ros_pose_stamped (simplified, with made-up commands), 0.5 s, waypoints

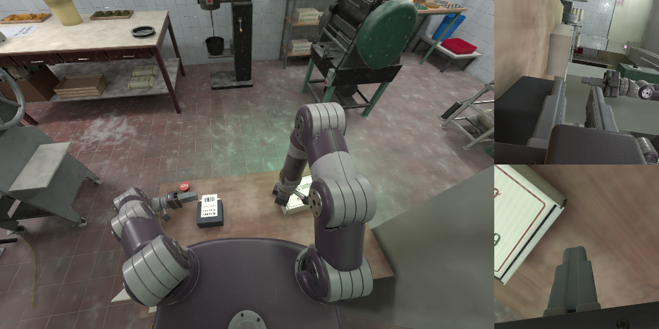R 354 -150 147, 0 0 -100, -91 41 0, 0. L 415 261 89, 27 -96 0, -1 0 100, 24. Base. Head 0 54. Camera 16 3 915, 58 0 -81, 0 -100 0
right_pose: {position: {x: 0.3545, y: -0.1498, z: 0.1467}, orientation: {x: -0.544, y: 0.839, z: -0.001, w: 0.001}}
right_gripper: {position: 0.0000}
left_pose: {position: {x: 0.4154, y: 0.2609, z: 0.0891}, orientation: {x: 0.702, y: 0.093, z: 0.098, w: 0.700}}
left_gripper: {position: 0.0240}
base: {forward: 0.0000, left: 0.0000, turn_left: 0.000}
head: {pan: 0.001, tilt: 0.949}

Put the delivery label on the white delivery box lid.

right_pose: {position: {x: 0.3543, y: -0.1509, z: 0.1464}, orientation: {x: -0.545, y: 0.839, z: 0.002, w: 0.002}}
left_pose: {position: {x: 0.4263, y: 0.2247, z: 0.0781}, orientation: {x: 0.703, y: 0.098, z: 0.103, w: 0.697}}
head: {pan: -0.002, tilt: 0.949}
